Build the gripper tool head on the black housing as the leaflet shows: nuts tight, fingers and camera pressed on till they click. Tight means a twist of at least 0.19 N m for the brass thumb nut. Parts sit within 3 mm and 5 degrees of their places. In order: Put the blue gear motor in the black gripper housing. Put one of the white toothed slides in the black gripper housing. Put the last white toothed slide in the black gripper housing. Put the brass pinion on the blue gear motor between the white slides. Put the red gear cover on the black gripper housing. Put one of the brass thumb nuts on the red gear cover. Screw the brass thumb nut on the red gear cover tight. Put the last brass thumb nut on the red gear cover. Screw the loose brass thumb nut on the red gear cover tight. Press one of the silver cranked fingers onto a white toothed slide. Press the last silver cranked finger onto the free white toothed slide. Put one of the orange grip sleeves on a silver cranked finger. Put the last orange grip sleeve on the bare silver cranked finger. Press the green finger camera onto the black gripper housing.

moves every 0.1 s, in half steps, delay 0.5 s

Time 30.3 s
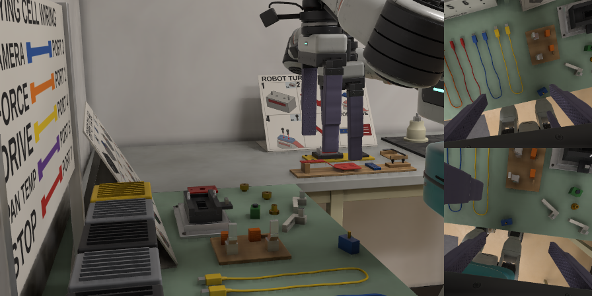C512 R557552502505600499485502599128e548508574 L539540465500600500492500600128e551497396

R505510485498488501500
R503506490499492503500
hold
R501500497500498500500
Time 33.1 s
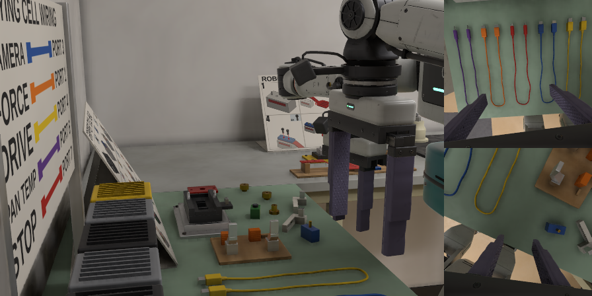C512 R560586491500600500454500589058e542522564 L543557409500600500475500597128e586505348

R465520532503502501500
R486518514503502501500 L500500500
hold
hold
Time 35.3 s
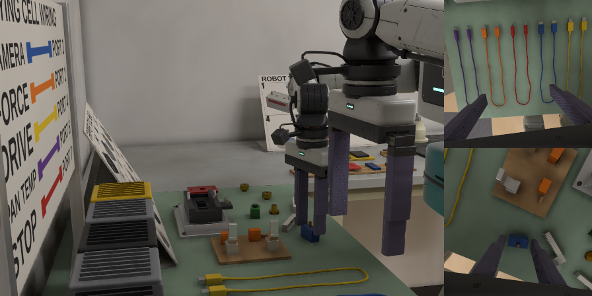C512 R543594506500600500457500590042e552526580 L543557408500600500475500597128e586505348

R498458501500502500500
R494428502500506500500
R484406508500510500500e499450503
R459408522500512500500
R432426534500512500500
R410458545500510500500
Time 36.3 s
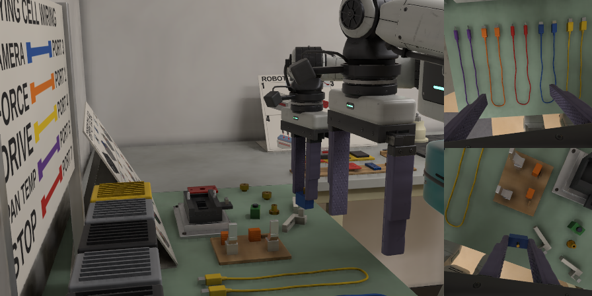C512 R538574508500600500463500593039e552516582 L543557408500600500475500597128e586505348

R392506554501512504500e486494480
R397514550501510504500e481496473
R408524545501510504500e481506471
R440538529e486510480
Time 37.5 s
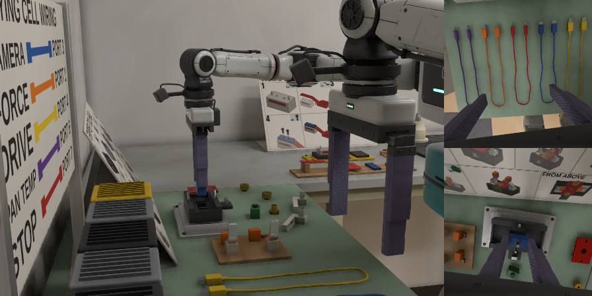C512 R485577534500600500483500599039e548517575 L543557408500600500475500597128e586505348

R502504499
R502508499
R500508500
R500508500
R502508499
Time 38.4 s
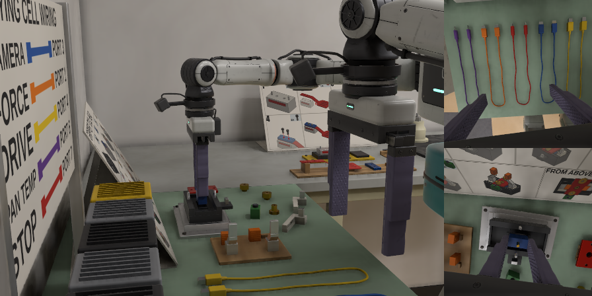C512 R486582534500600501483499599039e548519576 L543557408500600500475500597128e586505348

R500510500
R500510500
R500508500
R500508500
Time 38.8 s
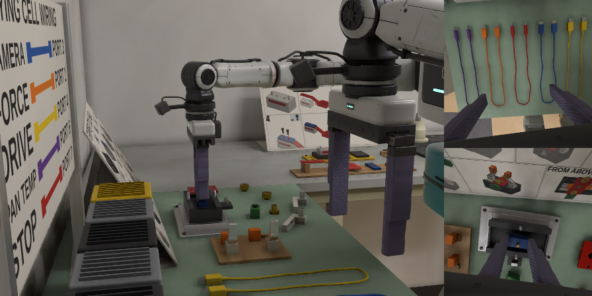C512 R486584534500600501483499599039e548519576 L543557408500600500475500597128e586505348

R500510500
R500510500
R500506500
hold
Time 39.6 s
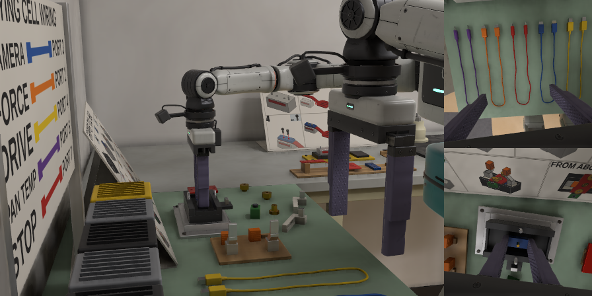C512 R486589534500600501483499599039e548521576 L543557408500600500475500597128e586505348

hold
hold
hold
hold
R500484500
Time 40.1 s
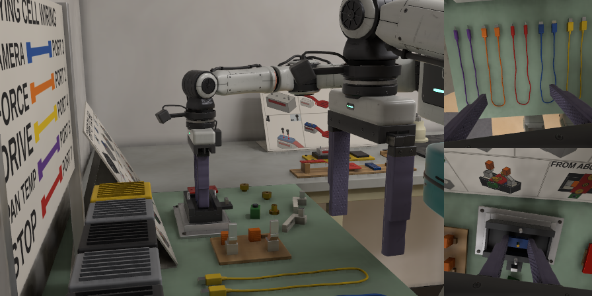C512 R486589534499600500483500599039e549522576 L543557408500600500475500597128e586505348

R502466499
R513454500500490500500
R529452498502480499479
R566462494501466497500
R601476490499452498500e543488557
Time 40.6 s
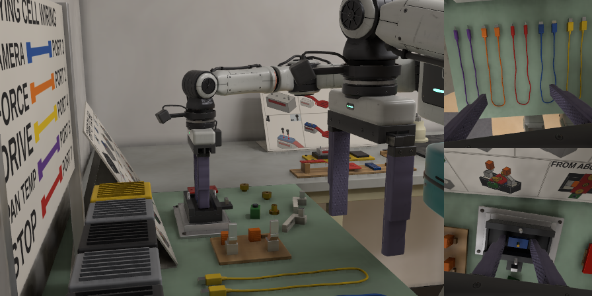C512 R486589534499600500483500599051e549522576 L543557408500600500475500597128e586505348

R620488489500446500500e550492560
R626496489499444498500e550498554
R626504489499444498500e547500544
R624508490499444498500
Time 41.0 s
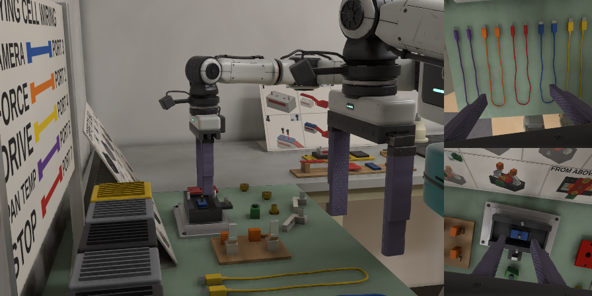C512 R489580534499600500476500597051e550518578 L543557408500600500475500597128e586505348

R616522490500446496500
R601540490500450496500
R564550493499462498500
R529546498499478498500
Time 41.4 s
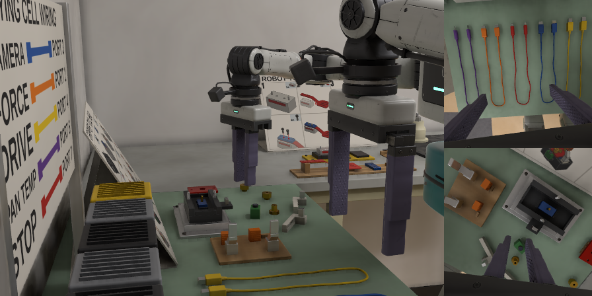C512 R510576532498600500445499583030e560517591 L543557409500600500475500597128e586505348

R508528499500490496500
hold
hold
hold
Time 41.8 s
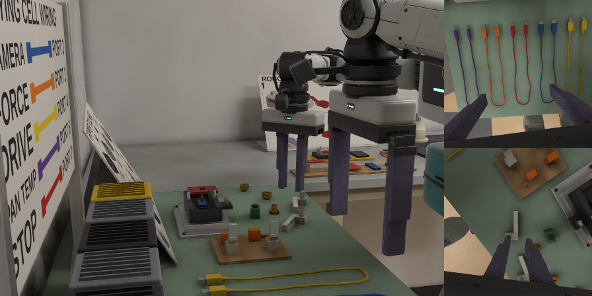C512 R536580530499600500416499554030e569518598 L543557408500600500475500597128e586505348

R500516500
R498532501
R498534501
R499526498
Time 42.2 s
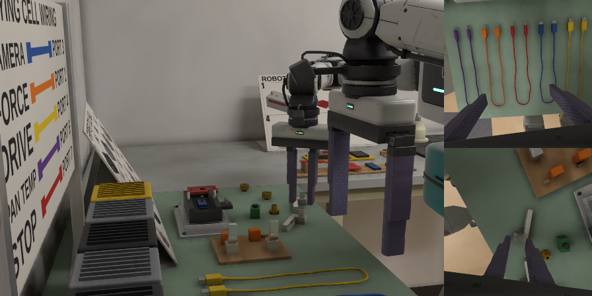C512 R542587529500600500409500540030e570521599 L543557408500600500475500597128e586505348

R501514497
hold
R500500500
R500500500499500503470
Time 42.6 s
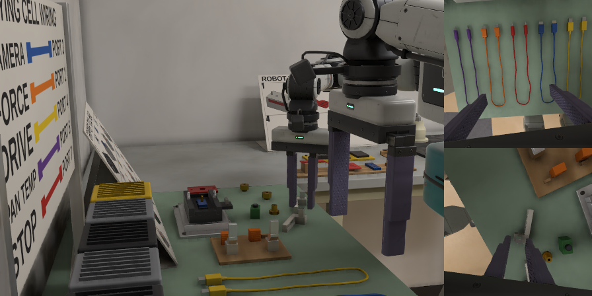C512 R542591529500600500409500541030e570522599 L543557408500600500475500597128e586505348

hold
R501500502500500500500
hold
hold
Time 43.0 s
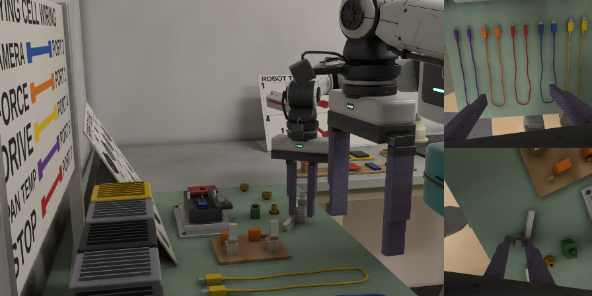C512 R542594529501600500409500541030e570524598 L543557408500600500475500597128e586505348

hold
R498482501500512500500
R498458501500530500500
R499430498500556500500
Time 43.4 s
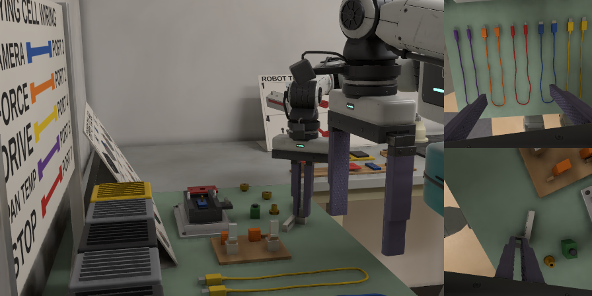C512 R542594529499600500409500541011e571524599 L543557408500600500475500597128e586505348

R497408499500580500500e492464497
R487400499499592498500e484458491
R466410496499596498500e476464481
R435442492499598498500e463478471
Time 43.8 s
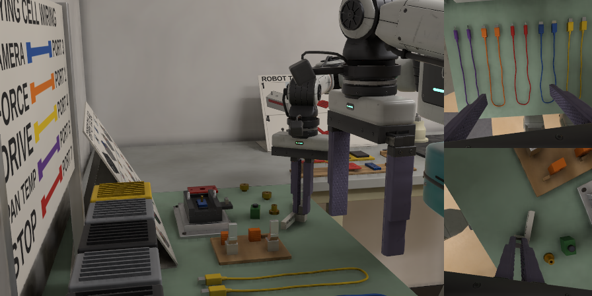C512 R541592529499600500412500547011e571523599 L543557408500600500475500597128e586505348

R406476488499598498500e453490460
R393494487500598500500e451494456
R391500488501598502500e451490450
R389500488501598504500
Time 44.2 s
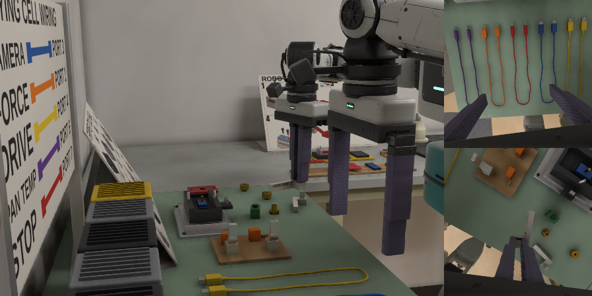C512 R539572529499600500455500589011e569516598 L543557408500600500475500597128e586505348

R389502488501598504500
R391508488501598504500
R398518489501594502500
R429536493501578504500
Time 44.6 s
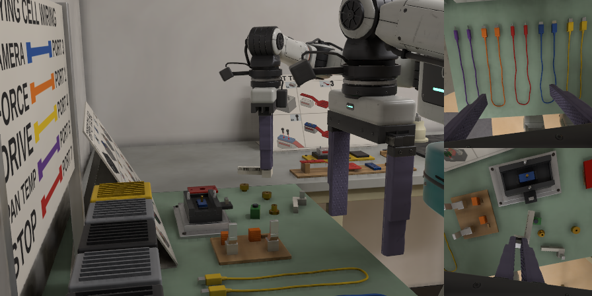C512 R519566527501600500528500596011e560513590 L543557408500600500475500597128e586505348

R463552497501558504500
R483552500500530504500e500518500
R494540500499510503500e501512504
R500522500
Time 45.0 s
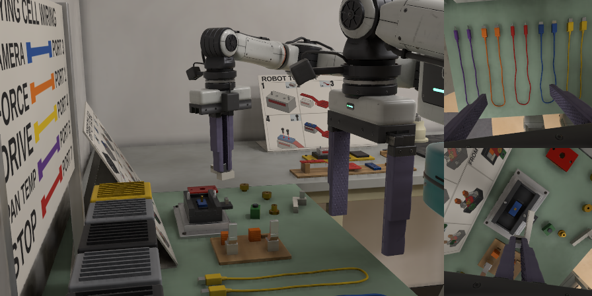C512 R495567524501600500586499551011e549512577 L543557408500600500475500597128e586505348

hold
hold
hold
R500502500
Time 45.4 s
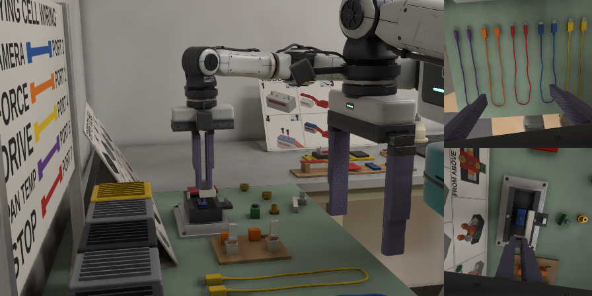C512 R487577523500600500599500517011e545515571 L543557409500600500475500597128e586505348

R498506501
R498510501
R500510500
R500508500
R500508500
R500508500
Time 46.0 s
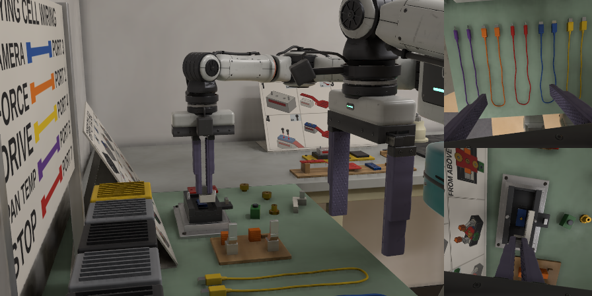C512 R488579523500600500599500517011e545516571 L543557408500600500475500597128e586505348

R503510501
R503510501
R500510500
R500510500
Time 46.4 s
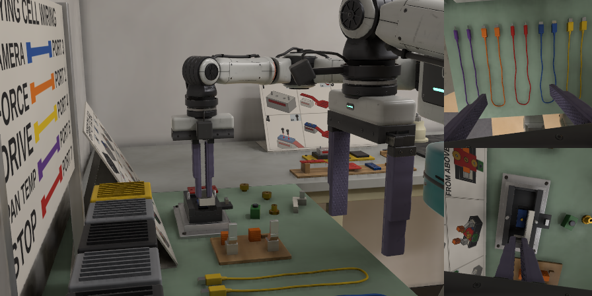C512 R487581523500600500599500517011e545517571 L543557408500600500475500597128e586505348

R500510500
R500508500
hold
hold
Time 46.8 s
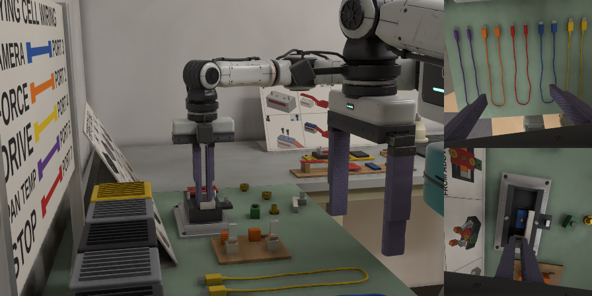C512 R487583523500600500599500517011e546518571 L543557408500600500475500597128e586505348

R502502499500500500514
R502500499500500500511
hold
R500498500
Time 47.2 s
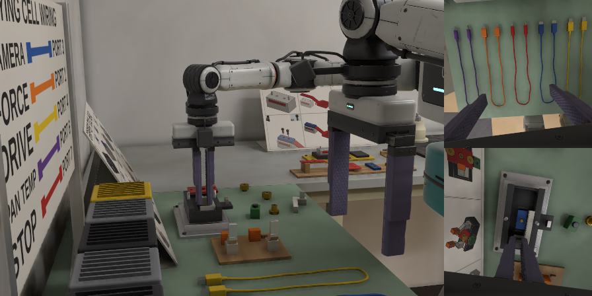C512 R487585523500600500599500517011e545519571 L543557408500600500475500597128e586505348

hold
hold
R500500500
hold
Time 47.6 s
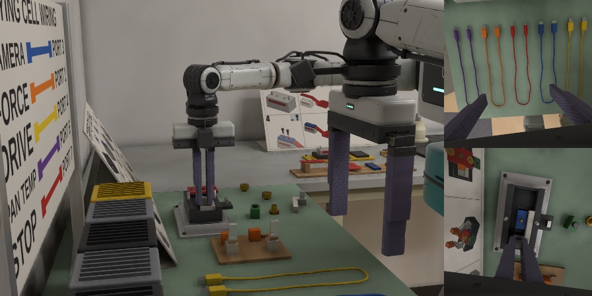C512 R488585523500600501599500517011e545519571 L543557408500600500475500597128e586505348

hold
R500486500
R503470501500498500500
R514458510500486500500
R531458520500474500506
R560476541500460500500
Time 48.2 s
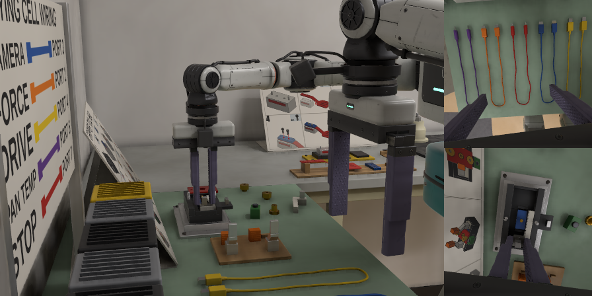C512 R488585523500600500599500517022e545519571 L543557408500600500475500597128e586505348

R586498557499446498500e557498583
R599508565499442498500e574498588
R602510566499440498500
R602512566501440497500
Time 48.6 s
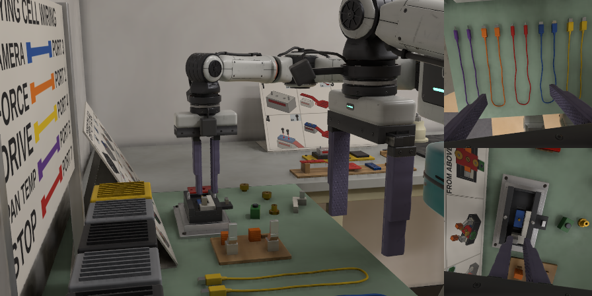C512 R490578525499600500597501524022e546517573 L543557408500600500475500597128e586505348

R601512564501440497500
R601512564501440497500
R601514564501442497500
R597518564501442497500
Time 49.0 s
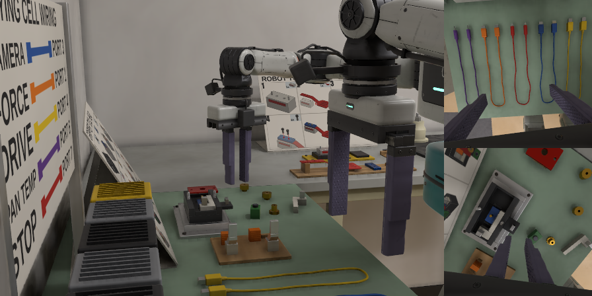C512 R506577535499600500583501555028e559516589 L543557409500600500475500597128e586505348

R586524557501446497500
R556532536499460498500
R528536517499476498500
R509524507501490497500
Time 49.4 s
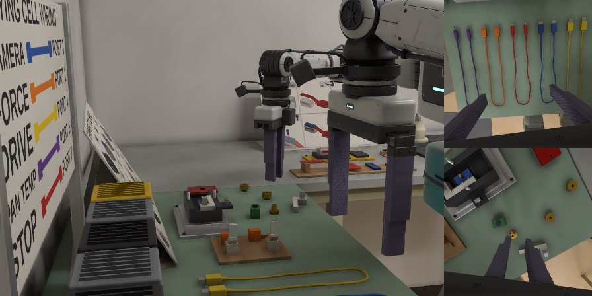C512 R528579550499600500550501587028e580517605 L543557408500600500475500597128e586505348

hold
hold
hold
R500516500500498500500
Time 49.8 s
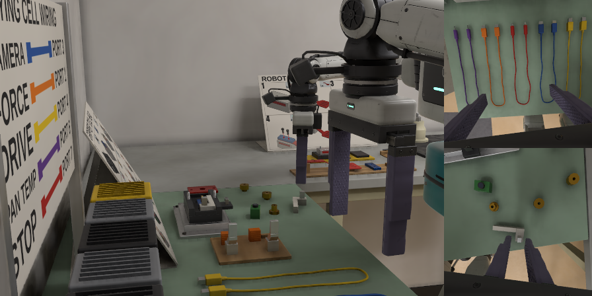C512 R546585561499600499512501599028e602516612 L543557408500600500475500597128e586505348

R500532500500496500500
R499534498
R497526499
R500514500
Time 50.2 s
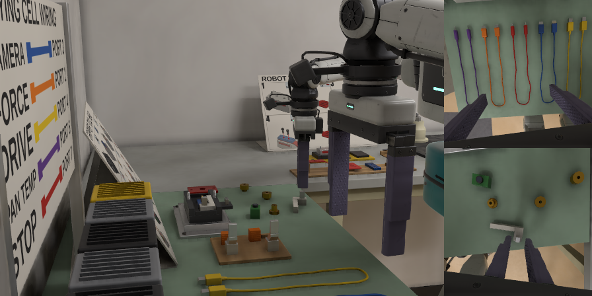C512 R547587562500600500509500600028e603516612 L543557408500600500475500597128e586505348

hold
hold
R500500500500500500472
hold
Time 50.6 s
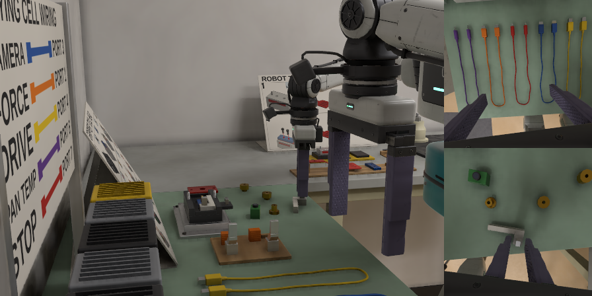C512 R547593562500600500507500600028e603517612 L543557408500600500475500597128e586505348

hold
hold
hold
hold
hold
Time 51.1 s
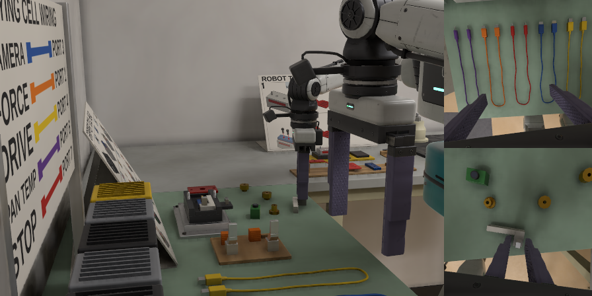C512 R547594562500600500508500600028e602517612 L543557408500600500475500597128e586505348

hold
R500480500
R500456500500498500500
R498424501500494500500
R489404498500492500500
R457416488499490498500
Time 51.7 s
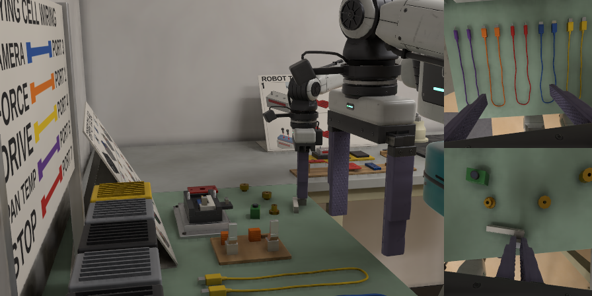C512 R547594562500600500507500600009e602517612 L543557408500600500475500597128e586505348

R419444479501490497500
R393472472502490499500e392496468 Le500502500
R384492469501490502500e395494459
R382498470501490502500e403494451
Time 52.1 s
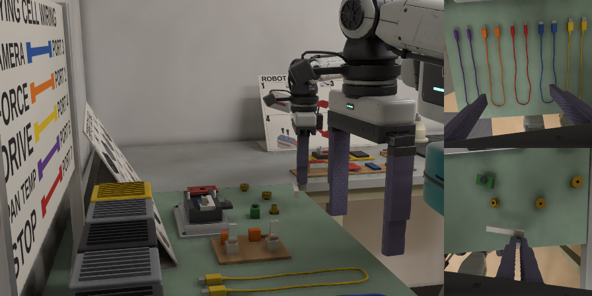C512 R546582562499600500505500600009e603516612 L543557408500600500475500597128e586505348

R382502470501490502500
R380502470500490504500
R380502470500490504500
R387510472501490504500
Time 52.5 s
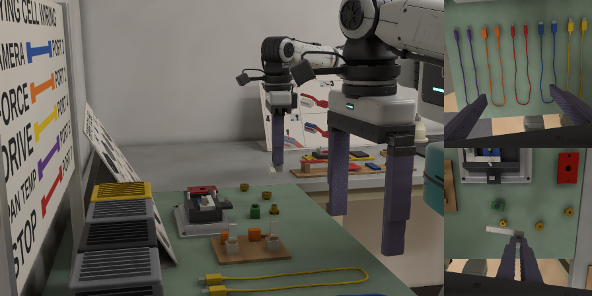C512 R528571557501600500497500600009e586515607 L543557408500600500475500597128e586505348

R398520474501490504500
R434532484
R471538496501496504500e487510483
R490526502e500502500
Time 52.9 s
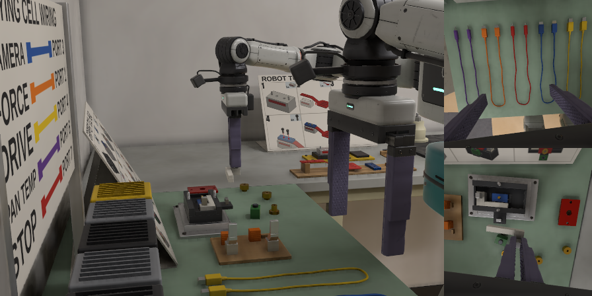C512 R502571550501600499489501599009e565515595 L543557408500600500475500597128e585505348

hold
hold
hold
R500502500
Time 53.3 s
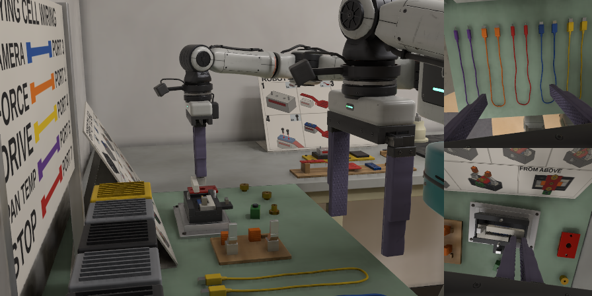C512 R484576545501600500484500599009e551516580 L543557408500600500475500597128e585505348

R501504502
R501506502
R503506501
R502506499
R500506500
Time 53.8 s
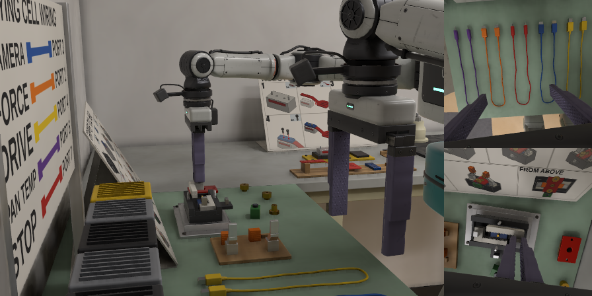C512 R484578546500600500483500598009e551516580 L543557408500600500475500597128e586505348

R500508500
R500508500
R500508500
R500508500
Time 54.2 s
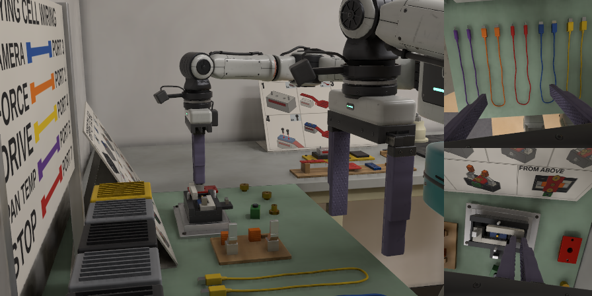C512 R484579546500600500483500598009e551517580 L543557408500600500475500597128e586505348

R500510500
R498510501
R498510501
R499510498
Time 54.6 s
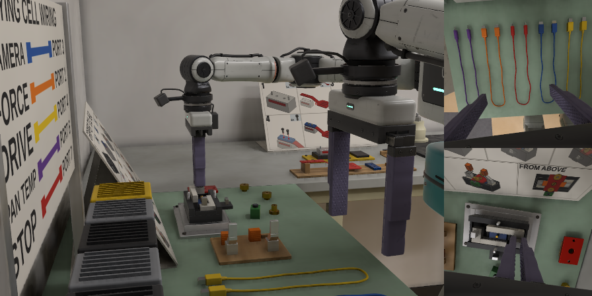C512 R484581546500600500483500598009e551517580 L543557408500600500475500597128e586505348

R499510498
R500506500
hold
hold
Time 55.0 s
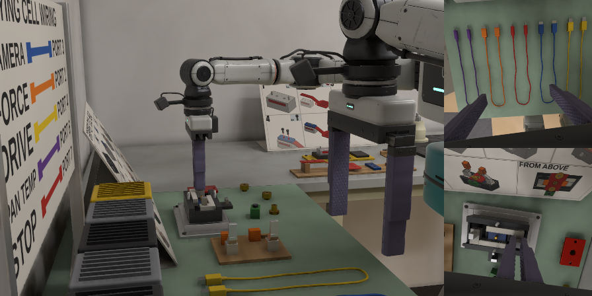C512 R484583546500600500483499598009e551518580 L543557408500600500475500597128e586505348

R500502500499500498514
R500500500499500498511
hold
hold
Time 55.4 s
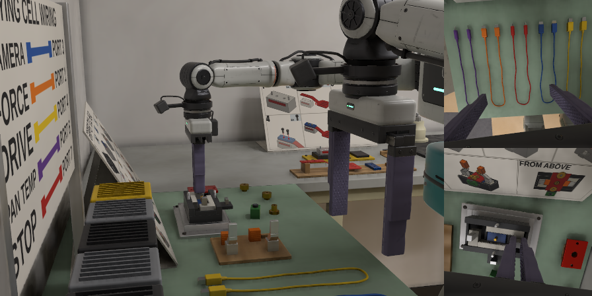C512 R484585546500600500483500598009e551519580 L543557408500600500475500597128e586505348

hold
hold
hold
R500484500
R504468500
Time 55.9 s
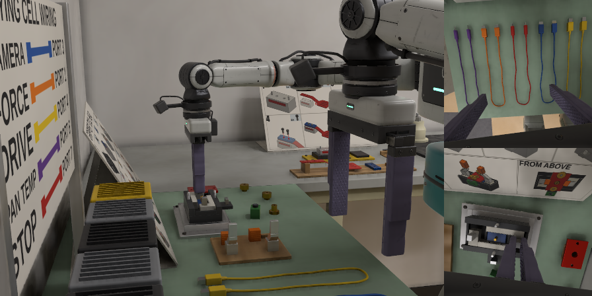C512 R484585546500600500483500598015e551519580 L543557408500600500475500597128e586505348

R522460500
R543462501500502500512
R577480501500504500500
R610504501500504500500
R622516501e570502568
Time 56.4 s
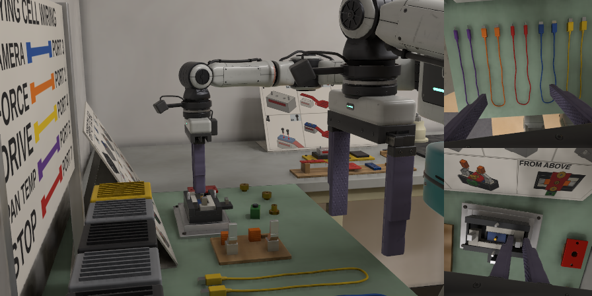C512 R484584546500600500483500598020e551519580 L543557408500600500475500597128e586505348

R622520501499502498500
R615532499499504496500
R598546499499504496500
R560550501
